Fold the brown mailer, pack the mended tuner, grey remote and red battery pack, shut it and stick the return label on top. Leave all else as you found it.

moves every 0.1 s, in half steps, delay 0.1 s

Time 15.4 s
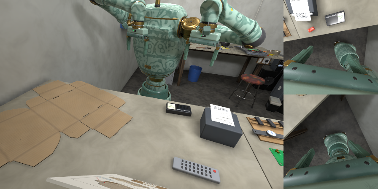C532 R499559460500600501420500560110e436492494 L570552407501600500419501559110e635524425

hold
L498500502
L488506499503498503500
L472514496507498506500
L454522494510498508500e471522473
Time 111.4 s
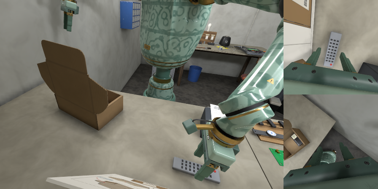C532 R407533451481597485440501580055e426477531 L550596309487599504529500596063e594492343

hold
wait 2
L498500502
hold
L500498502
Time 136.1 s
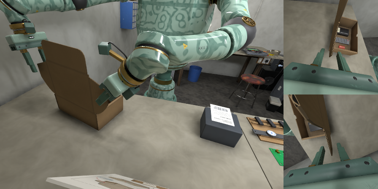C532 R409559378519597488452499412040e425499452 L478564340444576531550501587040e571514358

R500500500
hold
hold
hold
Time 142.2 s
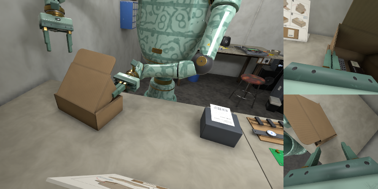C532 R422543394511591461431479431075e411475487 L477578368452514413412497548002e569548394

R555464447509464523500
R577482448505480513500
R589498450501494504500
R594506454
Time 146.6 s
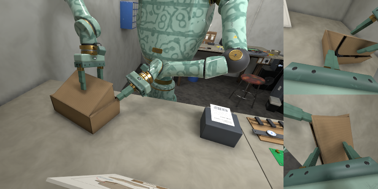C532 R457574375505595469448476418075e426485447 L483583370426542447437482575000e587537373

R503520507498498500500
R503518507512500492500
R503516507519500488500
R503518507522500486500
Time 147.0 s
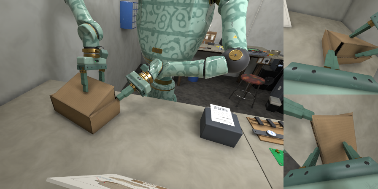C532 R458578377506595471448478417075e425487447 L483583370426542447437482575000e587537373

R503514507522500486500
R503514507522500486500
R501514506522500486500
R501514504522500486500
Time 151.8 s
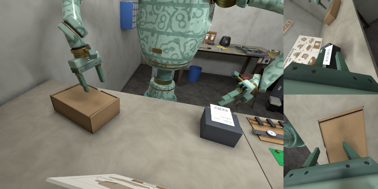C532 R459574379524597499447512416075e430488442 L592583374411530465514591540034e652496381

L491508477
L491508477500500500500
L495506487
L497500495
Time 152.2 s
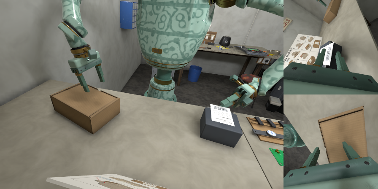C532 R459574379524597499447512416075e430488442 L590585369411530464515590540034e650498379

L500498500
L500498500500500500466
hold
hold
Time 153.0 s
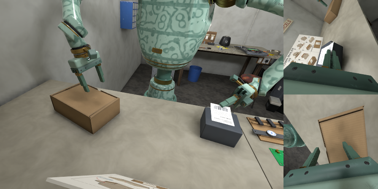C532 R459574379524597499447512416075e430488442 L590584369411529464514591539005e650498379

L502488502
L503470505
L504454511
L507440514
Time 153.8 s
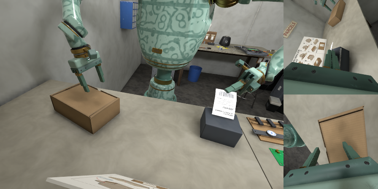C532 R459574379524597499447512416075e430488442 L591567371412530464515590540000e658481387

L500498502
hold
R500496500500500500464 L494496501
R496482501 L460478503500504500500
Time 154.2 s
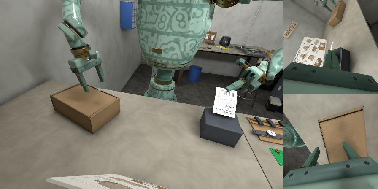C532 R459574379524597499447512416075e430488442 L591566371412530464515590540000e658480388

R489466502498500502500 L421462505500506500500
R481462504 L400470508500506500500
R474466505498500502500 L392488508500506500500
R470472506498500502500 L389498510500506500500
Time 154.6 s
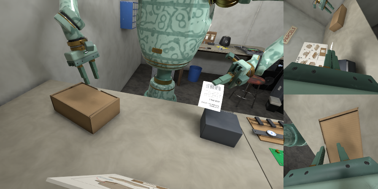C532 R456567379523597498447511416039e428485444 L573561372410530468516590539000e658480388

R466476507 L389500510500506500500
R463480508498500502500 L389500512500506500500
R461482508 L390500514500506500500
R461484508498500502500 L391498512500506500500
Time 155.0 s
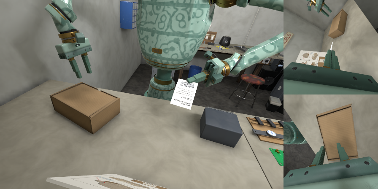C532 R448562380522597496447508416039e424482448 L548561374409530472518591539000e650493378

R459486507 L391496512500506500500
R459488507500500502500 L390494514500504498500e420556455
R459490507500500502500 L390494514500504498500e410548455
R459492507498500502500 L390492514500506500500e404542460
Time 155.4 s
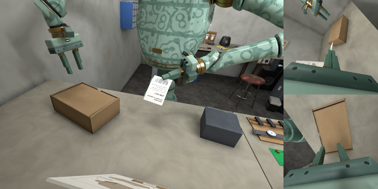C532 R439559382521598494447507416039e422481452 L524560377408530476519590538000e635506368

R459492509498500502500 L391488512500506500500e401536466
R459492509498500502500 L393486513500504498500e396528471
R459494509498500502500 L393486513500504498500e393520476
R459498509498500502500 L391488512500504500500e391512482
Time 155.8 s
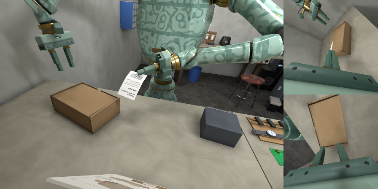C532 R430558383520598492447504416039e420481456 L499558379407530480521590537000e613515360

R459500507 L391488512500504500500
R457502507498500502500 L391490510500504500500
R457506509 L392494508
R461512510497500503500 L392498508e393500511
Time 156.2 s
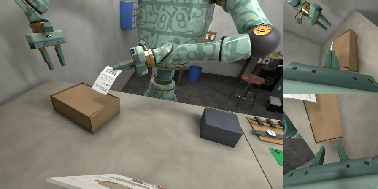C532 R420558385519598491447503415039e419482458 L475556381406529484522590536000e590517358

R468520507e500508500 L393506509
R476530505 L396522505
R485532503498500502500 L409534502
R494522501 L447524500
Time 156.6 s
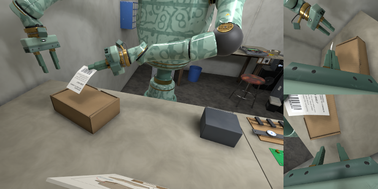C532 R414564386518598490447501415039e419485458 L451559383406529484522591536000e567518362

hold
L502502498
hold
hold
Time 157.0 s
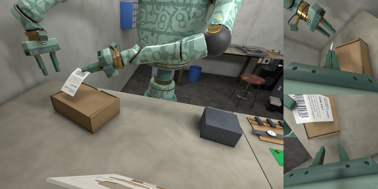C532 R413565386518598489447500415039e419487458 L446561383406530483522591536000e561520366

hold
R523500487 L509518498
R549502472 L517534496
R559504466498500500500 L522540495
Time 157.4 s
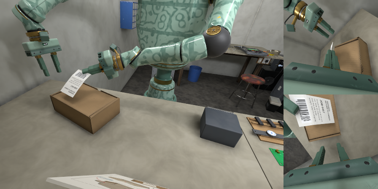C532 R417566384518598489447500415039e419487457 L447564383406530483522590536000e561521367

R556504468498500498500 L520540494
R555504467 L512536501
R555504467e520498467 L507530506e502514511
R555504467498500500500e520496467 L506528508
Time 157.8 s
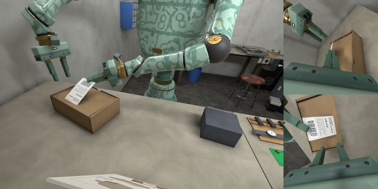C532 R429567376519597488447500415039e423488451 L451572382406530483522591536000e565527369

R555504467498500498500e521500470 L505528505
R556504468498500498500 L505528507
R552510471 L505526507
R533544483 L503516505
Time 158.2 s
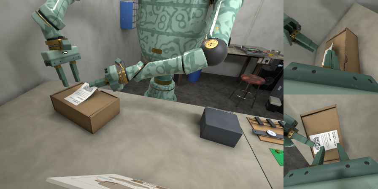C532 R441568369520597488446500416039e428488444 L452579384406530484522591536000e565531372

R511574496
R500560500
R498532502
R500518502
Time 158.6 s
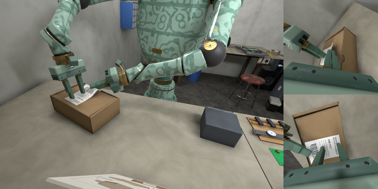C532 R444580368520597488446500416039e433496440 L452580384406530483522591536000e565532373

R500514502 L502498500500500500516
hold
R502506500
R502502500
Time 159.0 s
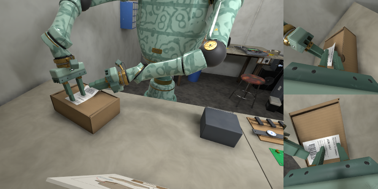C532 R444582368520597487446500416039e433498440 L452580384406530483522590536016e565532373

L501498504
L511496515
L524490528
L548480533
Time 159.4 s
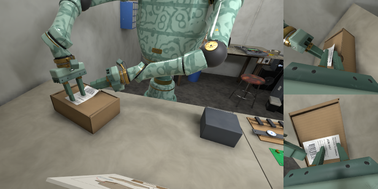C532 R444582368520597487446500416039e433498440 L454579387406530483522591536016e566532373

L568472534e554496479
L585468533e565494476
L585466531
L553478518
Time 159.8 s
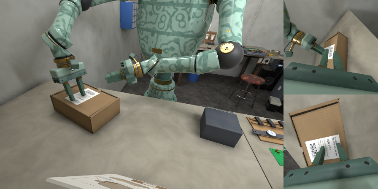C532 R444582368520597487446500416039e433498440 L470573394406530483523590537016e577532369

hold
L500500500
hold
R502500500
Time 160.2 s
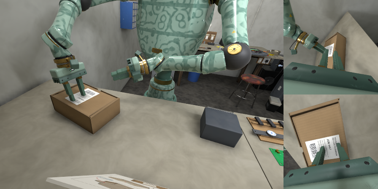C532 R444582368520597487446500416039e433498440 L474571396406530483522590536016e583532368

R502492500
R503482503
R510484519e483476513
R519494533
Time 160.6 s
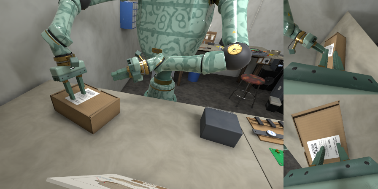C532 R445580368520597487446500416039e433497441 L474571396406530483522590537016e583532368

R515502524
R506508510
R502512500
R502510500
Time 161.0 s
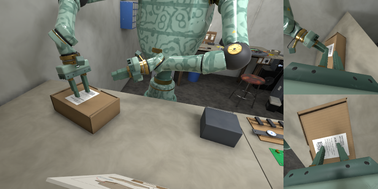C532 R447581373520597487446500416039e430494444 L474571396406530483522590536016e583532368

R502494500
R503482505
R512484519
R522494531
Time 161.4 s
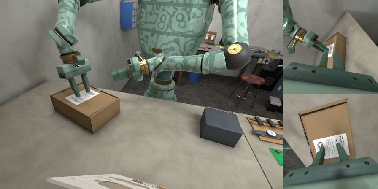C532 R448580374520597487446500416039e429494444 L474571396406530483522590536016e583532368

R515504524
R504510509
R502512500
R502510500
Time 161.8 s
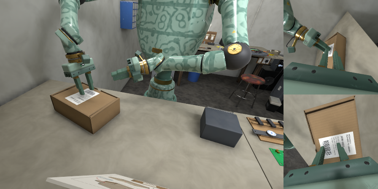C532 R450581377520597487446500416039e427493447 L474571396406530483522590536016e583532368

R500506502
hold
hold
hold
R495464505498500500531e488472510 L500500502500500500540
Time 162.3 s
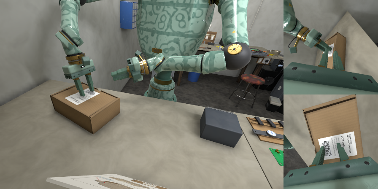C532 R450583378520597487446500416039e427494446 L474571396406530483522590536016e583532368

R487430511e477450521 L500498502500500500540
R470428524e472452533 L502498502500500500540
R453440535 L502500500498500500518
R446446541 L500500500
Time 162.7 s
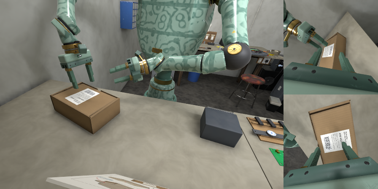C532 R446571380520597486446499416070e423486451 L474571396406530483522590537056e583532368

R446446541 L500498500500500500500
R446444541
R450448538
R470468524
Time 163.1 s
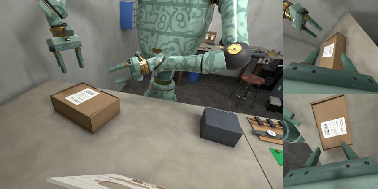C532 R434560389520597486446499416070e416479463 L474571396406530483522591536070e583532368

hold
R500500502502500500500 L500500500
hold
hold
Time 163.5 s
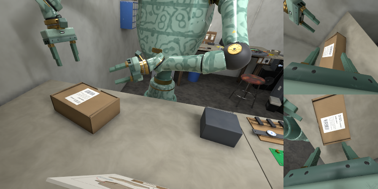C532 R430556392520597487446500416070e415477467 L474571396406530483522591536070e583532368

hold
hold
hold
hold
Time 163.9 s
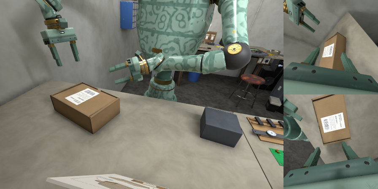C532 R430556392520597487446500416070e415477467 L474571396406530483522591536070e583532368

hold
hold
hold
hold
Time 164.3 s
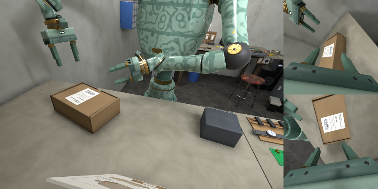C532 R430556392520597487446500416070e415477467 L474571396406530483522591536070e583532368

done
